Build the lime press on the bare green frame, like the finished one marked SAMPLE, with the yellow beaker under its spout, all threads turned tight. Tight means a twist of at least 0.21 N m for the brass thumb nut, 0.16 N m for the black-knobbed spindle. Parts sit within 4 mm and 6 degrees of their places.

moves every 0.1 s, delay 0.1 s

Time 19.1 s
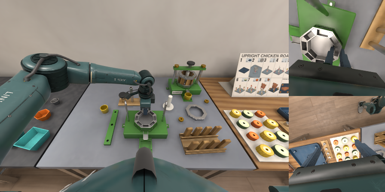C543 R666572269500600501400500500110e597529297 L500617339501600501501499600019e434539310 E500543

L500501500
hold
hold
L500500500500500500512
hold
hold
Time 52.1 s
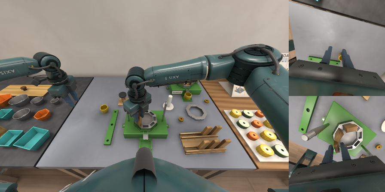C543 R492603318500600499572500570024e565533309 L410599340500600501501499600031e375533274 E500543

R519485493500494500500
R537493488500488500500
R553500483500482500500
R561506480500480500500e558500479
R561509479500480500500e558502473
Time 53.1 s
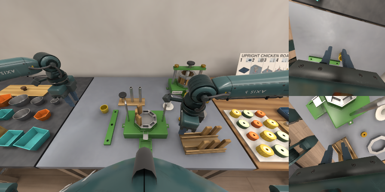C543 R540602303500600500524500597028e612533285 L410599340500600501501499600031e375533274 E500543

R550512482500483500500
R537509487500487499500
R523506492500492499500
R511503497
hold
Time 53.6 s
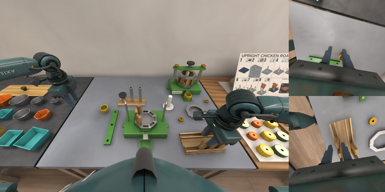C543 R563608295499600501497499600028e628539259 L410599340500600501501499600031e375533274 E500543

hold
hold
hold
R500508501500499500500
R500517501
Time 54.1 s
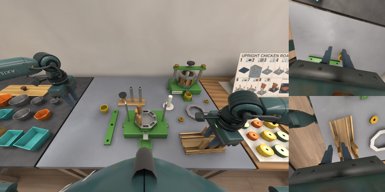C543 R564608294500600501496499600028e629539258 L410599340500600501501499600031e375533274 E500543

R500520500499500500500
R500516500
R500509500
R500503500
hold
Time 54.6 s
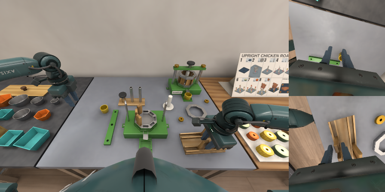C543 R564616294500600500496500600028e628542260 L410599340500600501501499600031e375533274 E500543

hold
R500500500500500500472
hold
hold
hold
hold
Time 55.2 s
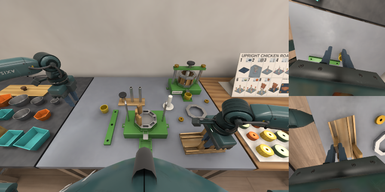C543 R564616295500600500496500600011e628542260 L410599340500600501501499600031e375533274 E500543

hold
R500495500e500494499
R500486500
R494479500
R486477500
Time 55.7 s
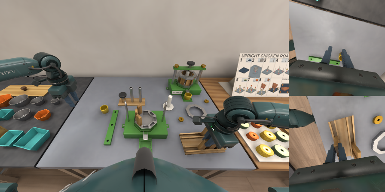C543 R563612295500600500496500600011e628540260 L410599340500600501501499600031e375533274 E500543

R471478500
R454480501500501500500
R442482503e460483560
R438484507500501500500e449482561
R439486514e446485553
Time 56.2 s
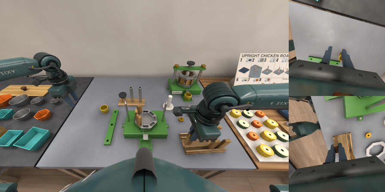C543 R542601295500600500497500600011e617534279 L410599340500600501501499600031e375533274 E500543

R441488522500501501500e447488543
R446490532500502501500
R453491541500502501500
R460493548
R466495555501501501500
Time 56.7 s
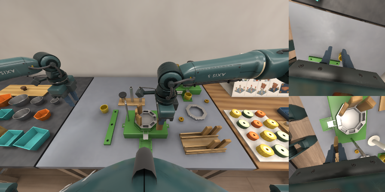C543 R513595311500600499500501600011e589528301 L410599340500600501501499600031e375533274 E500543

R473498556501501500500
R479503554501501500500
R486507542
R493511525
R499510511
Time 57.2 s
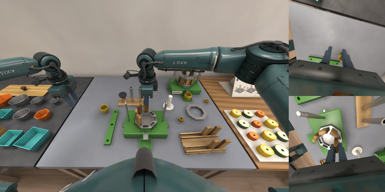C543 R500596336500600499501501600011e571531308 L410599340500600501501499600031e375533274 E500543

R501505504
hold
hold
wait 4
R500501500
R501503501500501500500
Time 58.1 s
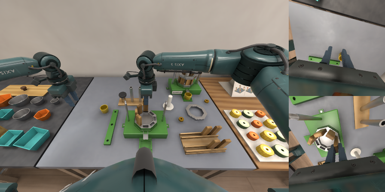C543 R500598338500600500501500600011e569533308 L410599340500600501501499600031e375533274 E500543

R501504501
R501505500
R500505499
R500505500
R500505500
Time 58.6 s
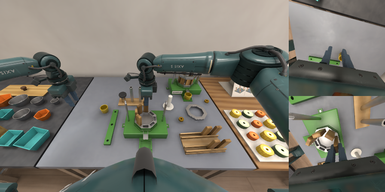C543 R501600338499600500502500600011e569534308 L410599340500600501501499600031e375533274 E500543

R500505500
R500505500
R500505500
R500505500
R500505500
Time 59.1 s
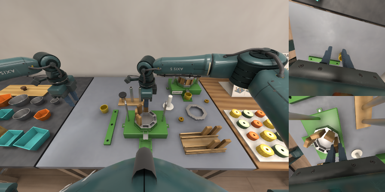C543 R501603338500600500502500600011e569536309 L410599340500600501501499600031e375533274 E500543

hold
R500501500
hold
hold
R500500500500500500513
hold
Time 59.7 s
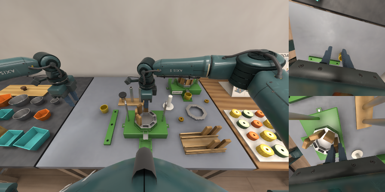C543 R501604338500600500502500600011e569536309 L410599340500600501501499600031e375533274 E500543

hold
hold
hold
hold
R500491500
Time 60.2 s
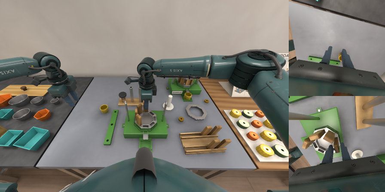C543 R501604338500600500502500600024e569536309 L410599340500600501501499600031e375533274 E500543

R501482500500500500504
R508479502
R519483505
R536490509500499500500e529493492
R552496512e539495488
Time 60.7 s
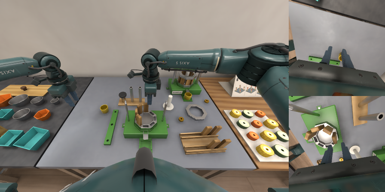C543 R506596340499600500502500600028e573533308 L410599340500600501501499600031e375533274 E500543

R562500510500499500500e545499484
R563504505499499500500e546502480
R563507498499498500500
R562508490
R559509478
